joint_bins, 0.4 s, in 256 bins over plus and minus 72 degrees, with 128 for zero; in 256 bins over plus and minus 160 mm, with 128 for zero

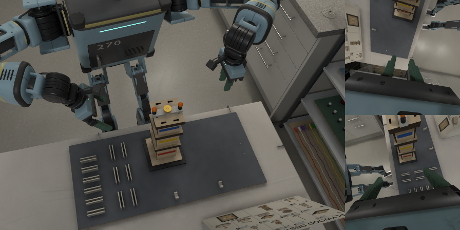R joints 132 62 -104 128 -68 54 -22, 394 -149 346, 8 56 -82, 99 -12 1, 110. L joints 137 52 -98 107 -71 98 -42, 451 267 407, 0 0 -100, -99 12 0, 34. Torso joints 452. Base. Camera 984 -207 1250, -47 25 -84, 38 92 7

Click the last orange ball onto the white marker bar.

128 128 128 128 128 128 128 254 128 138 129 127 125 132 118 239 128 128 128 128
